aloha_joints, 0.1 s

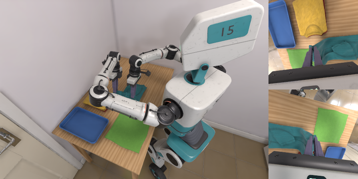R joints 96 -11 -81 78 100 -90 62, 349 174 952, -9 17 -98, -46 87 19, 7. L joints 108 39 -100 92 102 -102 -101, 471 239 951, -9 17 -98, 45 -87 -19, 7. Torso joints 295. Base. Camera -118 544 1662, 52 -43 -74, -64 -77 -1
[1.886, 0.677, -1.746, 1.600, 1.780, -1.774, -1.765, 0.06, 1.683, -0.185, -1.407, 1.360, 1.739, -1.565, 1.085, 0.06, 0.295, 0.000, 0.000, 0.000]

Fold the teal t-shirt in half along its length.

[1.881, 0.655, -1.727, 1.582, 1.784, -1.760, -1.755, 0.06, 1.695, -0.162, -1.406, 1.377, 1.743, -1.593, 1.081, 0.05, 0.295, 0.000, 0.000, 0.000]
